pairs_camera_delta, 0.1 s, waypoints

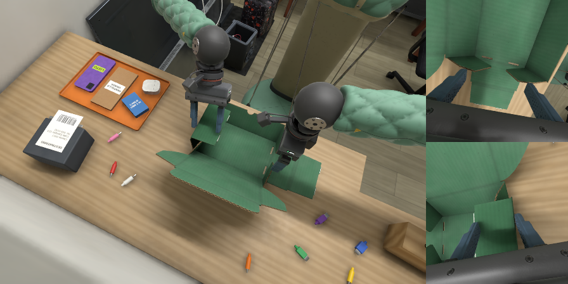R -18 -47 665, -7 86 50, -95 -21 23, 60. L 183 22 633, -6 43 90, 39 -82 41, 100. Base. Camera 677, 6 -42 -91

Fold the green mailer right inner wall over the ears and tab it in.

R: position x=+0 y=+1 z=+1 rotation rx=+0.2 ry=+0.1 rz=+0.0 grip=-1 | L: position x=-4 y=+6 z=+18 rotation rx=+0.3 ry=-0.7 rz=+0.4 | base forward=+0 left=+0 turn_left=+0.0
